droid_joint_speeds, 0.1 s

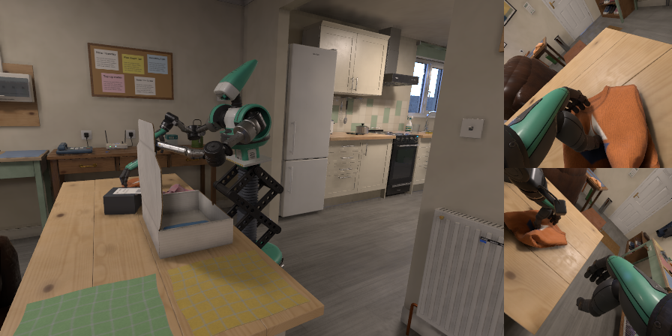R joints 50 58 -36 127 51 -84 41, 484 -193 941, -1 0 -100, 98 17 -1, 42, tips 15 18 124, 21 75 125, 4 75 125, -13 75 122, -28 77 109. L joints 67 20 -63 79 30 -72 50, 636 45 822, -1 1 -100, -100 4 1, 62, tips 15 -8 124, 21 -86 125, 4 -86 125, -13 -85 122, -27 -89 109. Torso joints 219. Base. Camera 751 1510 1205, -46 -86 -21, -88 46 3

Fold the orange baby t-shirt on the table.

[0.00, 0.00, 0.00, 0.00, 0.00, 0.00, 0.00, 0.57, 0.000, 0.000, 0.000, 0.000, 0.000, 0.000, 0.000, 0.000, 0.000, 0.000, 0.000, 0.000, 0.000, 0.000, 0.000, 0.00, -0.02, 0.00, -0.01, -0.03, -0.01, 0.03, 0.35, 0.000, 0.000, 0.000, 0.000, 0.000, 0.000, 0.000, 0.000, 0.000, 0.000, 0.000, 0.000, 0.000, 0.000, 0.000, 0.000, 0.000, 0.000, 0.00]
